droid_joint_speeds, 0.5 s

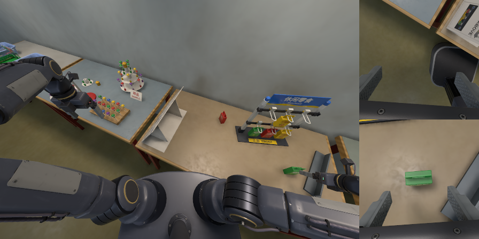R joints 115 40 44 83 -5 40 -81, 179 -697 149, 43 -4 -90, -10 -99 0, 84. L joints 18 3 -2 93 -19 78 -17, 370 410 402, 0 0 -100, 0 -100 0, 110. Torso joints 566. Base. Head 0 54. Camera 43 -1 829, 58 0 -81, 0 -100 0

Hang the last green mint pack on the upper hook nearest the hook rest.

[-0.11, 0.07, -0.08, -0.02, -0.05, -0.08, 0.06, 0.26, 0.00, 0.00, 0.00, 0.00, 0.00, 0.00, 0.00, 0.00, 0.000, 0.000, 0.000, 0.000, 0.00, 0.00]
